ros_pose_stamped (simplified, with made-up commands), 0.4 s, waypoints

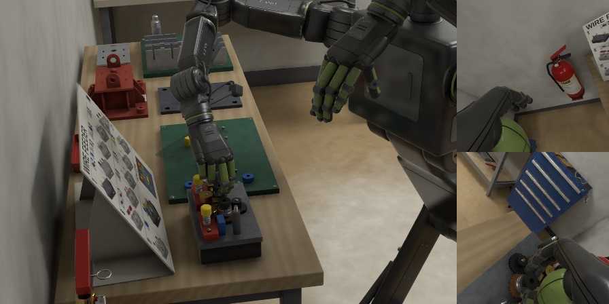R 443 -140 966, 1 0 -100, 10 99 0, 20, tips 16 29 125, 24 64 126, 6 65 126, -10 41 66, -22 39 60. L 403 211 1279, 0 0 -100, -100 0 0, 96, tips 15 12 123, 21 -106 124, 4 -106 125, -13 -107 122, -28 -104 102. Base. Camera 1109 1028 1766, -45 -76 -47, -85 53 -4
right_pose: {position: {x: 0.4425, y: -0.1398, z: 0.9658}, orientation: {x: 0.051, y: 0.999, z: 0.000, w: 0.005}}
right_gripper: {position: 0.0204}
right_thumb: {thumb_x: 0.0156, thumb_y: 0.0291, thumb_z: 0.1246}
right_index: {index_x: 0.0236, index_y: 0.0637, index_z: 0.1257}
right_middle: {middle_x: 0.0058, middle_y: 0.0652, middle_z: 0.1255}
right_ring: {ring_x: -0.0100, ring_y: 0.0407, ring_z: 0.0657}
right_little: {little_x: -0.0216, little_y: 0.0387, little_z: 0.0600}
left_pose: {position: {x: 0.4026, y: 0.2107, z: 1.2785}, orientation: {x: 0.708, y: -0.707, z: -0.001, w: 0.001}}
left_gripper: {position: 0.0960}
left_thumb: {thumb_x: 0.0150, thumb_y: 0.0120, thumb_z: 0.1231}
left_index: {index_x: 0.0211, index_y: -0.1056, index_z: 0.1242}
left_middle: {middle_x: 0.0040, middle_y: -0.1062, middle_z: 0.1253}
left_ring: {ring_x: -0.0125, ring_y: -0.1069, ring_z: 0.1215}
left_little: {little_x: -0.0281, little_y: -0.1044, little_z: 0.1022}
base: {forward: 0.0000, left: 0.0000, turn_left: 0.000}

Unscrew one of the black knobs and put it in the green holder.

right_pose: {position: {x: 0.4438, y: -0.1419, z: 0.9648}, orientation: {x: -0.303, y: 0.953, z: -0.001, w: 0.007}}
right_gripper: {position: 0.0016}
right_thumb: {thumb_x: 0.0167, thumb_y: 0.0529, thumb_z: 0.1156}
right_index: {index_x: 0.0215, index_y: 0.0504, index_z: 0.1210}
right_middle: {middle_x: 0.0059, middle_y: 0.0525, middle_z: 0.1197}
right_ring: {ring_x: -0.0100, ring_y: 0.0407, ring_z: 0.0610}
right_little: {little_x: -0.0201, little_y: 0.0395, little_z: 0.0554}
left_pose: {position: {x: 0.4029, y: 0.2108, z: 1.2784}, orientation: {x: 0.708, y: -0.706, z: 0.000, w: 0.001}}
base: {forward: 0.0004, left: -0.0005, turn_left: 0.000}
